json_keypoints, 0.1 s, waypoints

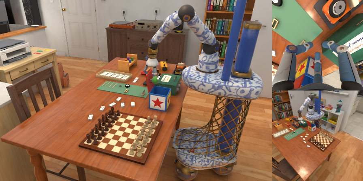R 449 93 123, 2 -1 -100, -97 -25 -1, 31, tips 0 -23 147, 21 12 147, -20 11 147. Base. Camera 59 1514 760, 30 -84 -46, -94 -34 0
{"arm": {"points": [446.9, 93.6, 243.4, 473.4, 99.2, 123.7, 424.3, 86.7, 123.0], "thumb": [0.0, -23.1, 146.6], "index": [20.6, 11.9, 147.0], "middle": [-20.0, 11.4, 146.8]}, "base": [0.0, 0.0, 0.000]}

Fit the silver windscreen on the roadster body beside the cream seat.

{"arm": {"points": [457.5, 124.6, 242.9, 484.6, 128.7, 123.3, 434.8, 120.3, 122.4], "thumb": [0.0, -23.0, 147.3], "index": [20.3, 11.8, 146.9], "middle": [-19.9, 11.5, 146.9]}, "base": [0.8, 0.0, 0.000]}
